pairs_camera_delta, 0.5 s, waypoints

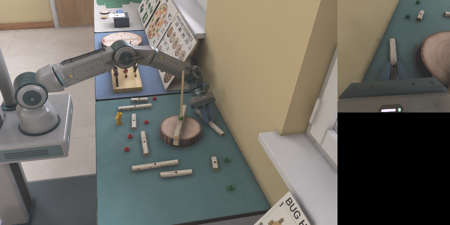R 185 35 1463, 34 94 -8, -87 28 -41, 18. Camera 910, 2 -81 -59

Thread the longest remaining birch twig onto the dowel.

position x=-14 y=-43 z=-35 rotation rx=-0.1 ry=+2.4 rz=+1.7 grip=-6
